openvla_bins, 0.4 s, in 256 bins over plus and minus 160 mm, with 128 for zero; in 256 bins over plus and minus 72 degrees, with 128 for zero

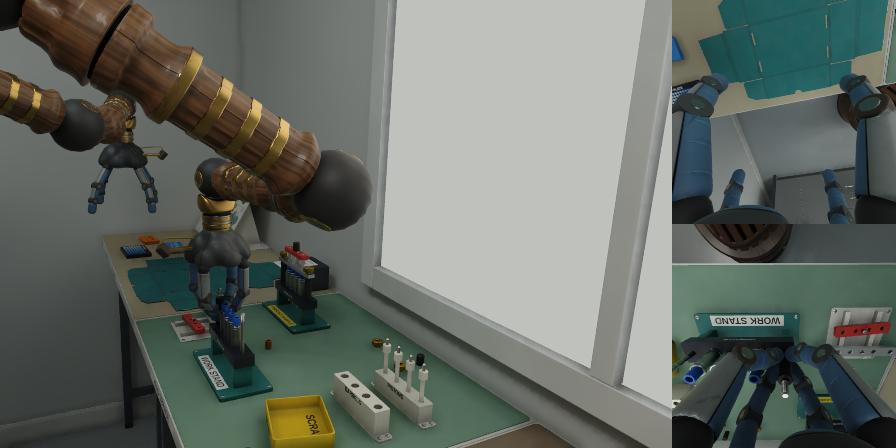R -246 183 1112, -2 98 22, 30 -20 93, 12, tips 0 -14 178, 16 0 178, 0 18 178, -16 1 178. L -621 -61 1549, -4 98 20, 88 13 -46, 195, tips 0 110 179, 110 0 179, 0 -110 179, -110 0 179. Camera 520, 4 -98 -20

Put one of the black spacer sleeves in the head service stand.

127 129 128 128 128 128 19 128 119 132 141 128 135 128 140 134 116 127 135 128 128 128 128 128 128 255 128 128 128 128 128 128 128 128 128 128 128 128
